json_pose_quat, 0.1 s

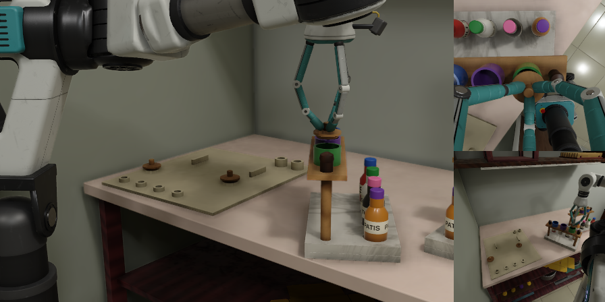R 164 -527 228, -1 1 -100, -83 56 1, 9, tips 0 -13 199, 9 5 199, -9 5 199. Base. Camera -901 -482 467, 96 12 -26, 12 -99 -3
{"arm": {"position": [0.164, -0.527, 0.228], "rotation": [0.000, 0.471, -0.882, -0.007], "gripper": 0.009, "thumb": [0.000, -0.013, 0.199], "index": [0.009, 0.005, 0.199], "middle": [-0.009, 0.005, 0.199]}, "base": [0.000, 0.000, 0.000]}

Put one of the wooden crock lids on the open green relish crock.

{"arm": {"position": [0.165, -0.527, 0.224], "rotation": [-0.001, 0.469, -0.883, -0.003], "gripper": 0.000, "thumb": [0.000, -0.007, 0.197], "index": [0.000, 0.000, 0.196], "middle": [0.000, 0.001, 0.196]}}
